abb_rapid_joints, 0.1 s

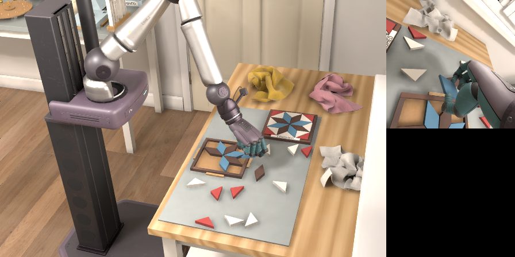R joints -31 51 -35 112 145 12 -108, 562 -6 47, 1 1 -100, 94 -34 0, 15, tips 17 25 107, 17 66 108, 6 44 66, -10 41 59, -21 40 54. Torso joints 686. Base. Camera 891 -1338 1123, -30 76 -57, 94 32 -7
MoveAbsJ [-31.5,50.9,-35.5,111.7,144.8,11.9,-108.2], vmax, fine, tool0;
g_MoveTo 15.2;
Set_thumb [17.3,25.2,106.8];
Set_index [17.2,66.4,108.0];
Set_middle [6.5,44.5,66.3];
Set_ring [-10.0,41.4,59.4];
Set_little [-21.5,40.2,53.9];
Set_torso [685.5];
Set_base [0.0,0.0,0.0];

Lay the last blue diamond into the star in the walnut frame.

MoveAbsJ [-45.0,53.0,-45.7,121.7,148.6,12.4,-95.9], vmax, fine, tool0;
g_MoveTo 11.6;
Set_thumb [17.0,26.8,105.6];
Set_index [18.2,62.1,107.1];
Set_ring [-10.5,41.0,59.9];
Set_little [-20.9,40.1,54.7];
